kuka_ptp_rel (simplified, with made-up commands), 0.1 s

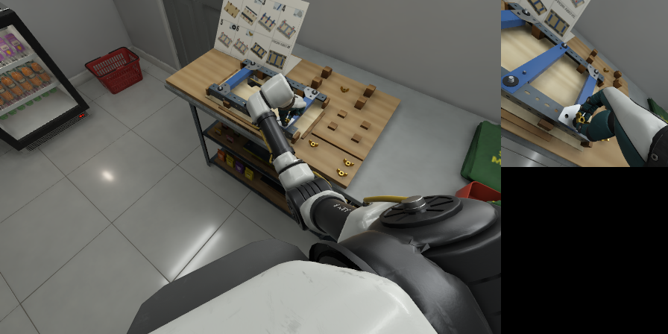R joints 26 11 76 -22 -84 59, 531 -405 105, -1 0 -100, 44 -90 0, 8, tips 15 34 125, 24 57 126, 6 57 125, -10 43 56, -22 42 51. Torso joints 440. Base. Head -26 57. Camera 55 -35 709, 48 -23 -84, -44 -90 0

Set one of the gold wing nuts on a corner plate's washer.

PTP_REL {A1 -0.14, A2 -0.06, A3 0.09, A4 -0.05, A5 0.03, A6 0.06}
GRIP(0.0)
